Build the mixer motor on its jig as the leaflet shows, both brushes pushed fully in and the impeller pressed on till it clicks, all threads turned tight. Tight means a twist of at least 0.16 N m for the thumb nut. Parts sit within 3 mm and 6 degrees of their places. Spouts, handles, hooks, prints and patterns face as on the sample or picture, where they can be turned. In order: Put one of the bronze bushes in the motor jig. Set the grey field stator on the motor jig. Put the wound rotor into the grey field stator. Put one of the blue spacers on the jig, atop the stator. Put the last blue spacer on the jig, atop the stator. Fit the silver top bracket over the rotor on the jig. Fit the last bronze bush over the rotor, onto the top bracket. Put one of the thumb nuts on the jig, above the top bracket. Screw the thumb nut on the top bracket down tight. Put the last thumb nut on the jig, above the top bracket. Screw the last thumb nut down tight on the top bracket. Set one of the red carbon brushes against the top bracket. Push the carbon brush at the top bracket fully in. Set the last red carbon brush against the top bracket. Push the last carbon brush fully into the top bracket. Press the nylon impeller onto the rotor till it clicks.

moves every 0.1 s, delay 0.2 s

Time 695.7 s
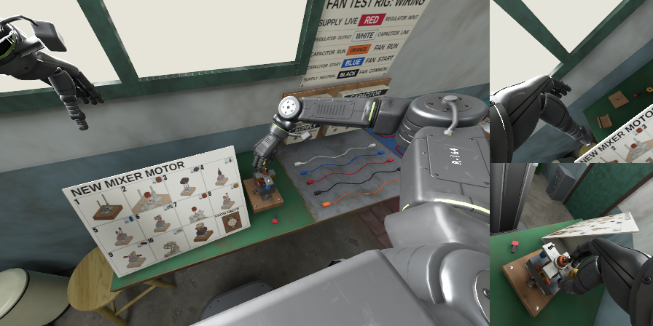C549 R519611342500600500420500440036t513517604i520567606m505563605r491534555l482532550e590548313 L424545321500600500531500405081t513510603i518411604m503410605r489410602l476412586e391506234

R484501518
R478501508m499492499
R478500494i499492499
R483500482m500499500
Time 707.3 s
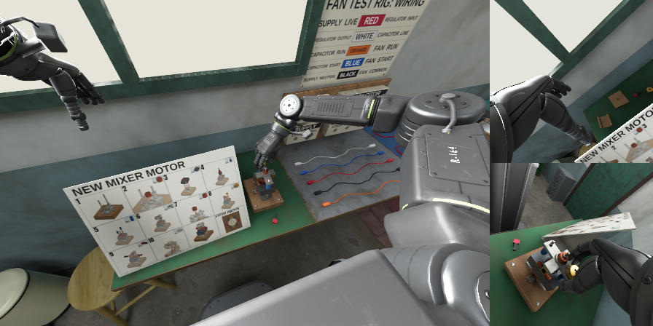C549 R519611345500600500420500440038t513517604i520565606m506569606r491534555l482532550e589548314 L424546321500600500531500405081t513510603i518411604m503410605r489410602l476412586e391506234

R477500502m499492499
R479500489i498492499e491495504
R488499478m500499500
R501498473i500501500m500501500
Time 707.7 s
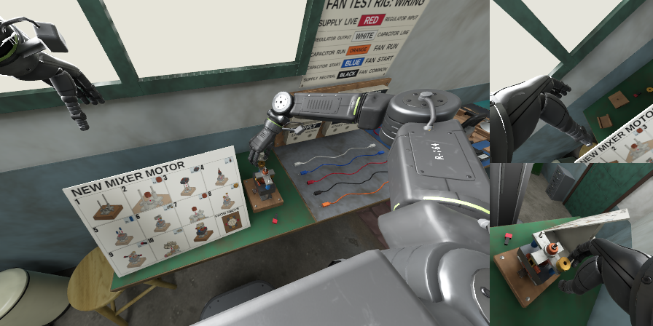C549 R512611347500600500420500440033t513516604i520561605m505561605r491534555l482532550e583548316 L423546321500600500531500405081t513510603i518411604m503410605r489410602l476412586e391506233

R513498478i500502501
R522499486
R525500498t510506500
R522499510t509506500
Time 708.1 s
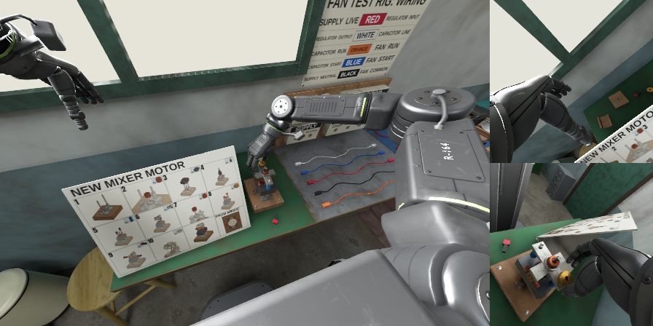C549 R515611340500600500420500440038t507512604i520562605m505562605r491534555l482532550e588547313 L424545321500600500531500405081t513510603i518411604m503410605r489410602l476412586e391505233

R511500520t502502500
R499501525t499500500
R488501522i500493499e477498513
R480501514i500496499m499493499
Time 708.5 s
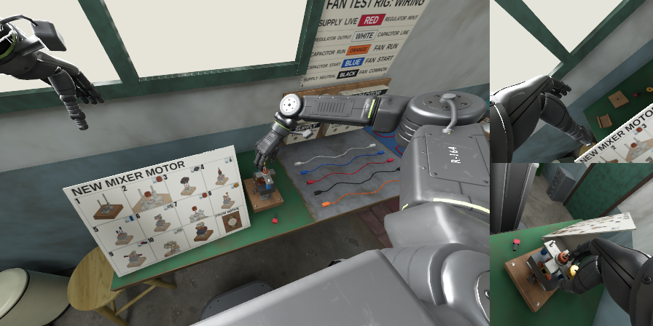C548 R519610345499600500420500440037t514517604i520565606m506569606r491534555l482532550e589548314 L424545321500600500531500405081t513510603i518411604m503410605r489410602l476412586e391506234

R477500503m499492499
R479500489i497493499
R485499482m500499500
Ri500501500m500501500
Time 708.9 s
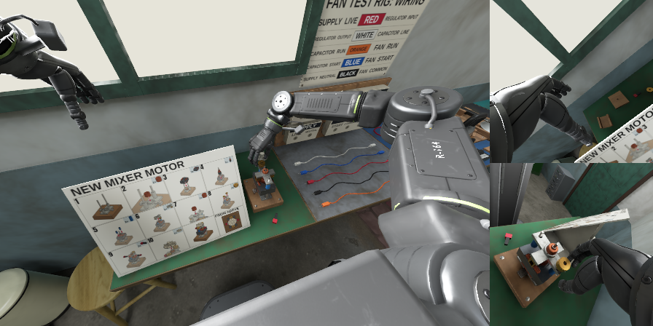C549 R513611347500600500420500440032t513517604i520562605m505561605r491534555l482532550e583547316 L423545321500600500531500405081t513510603i518411604m503410605r489410602l476412586e391505233

hold
hold
Rm500501500
Rt503504500
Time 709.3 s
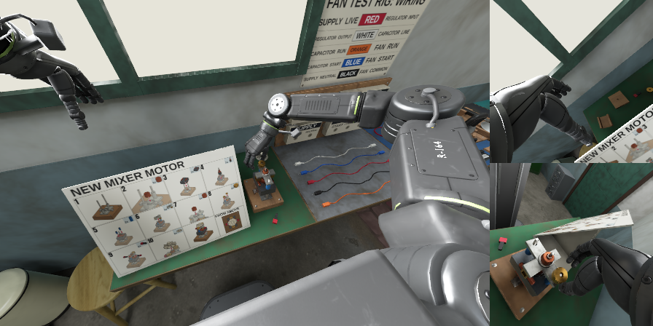C549 R511611344500600500420500440036t510513604i520562605m505562605r491534555l482532550e583546316 L424545321500600500531500405081t513510603i518411604m503410605r489410602l476412586e391505233

R500499496
R505499490t504505500
R512500484t504506500
R520500486
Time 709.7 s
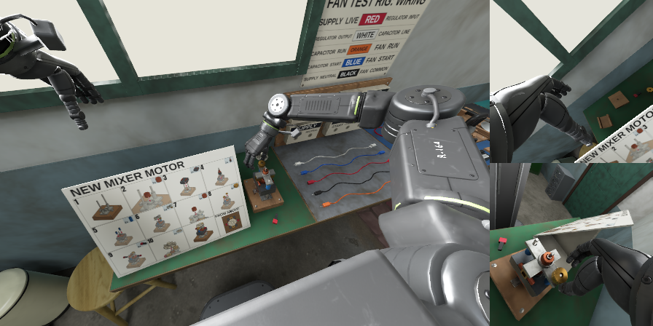C549 R511610343500600500420500440038t510512604i520562605m505563605r491534555l482532550e584546316 L424545321500600500531500405081t513510603i518411604m503410605r489410602l476412586e391505233

R525500491t510508500
R524499502t514509500
R518498515t506505500e500500500
R505500523t499499500e487499508
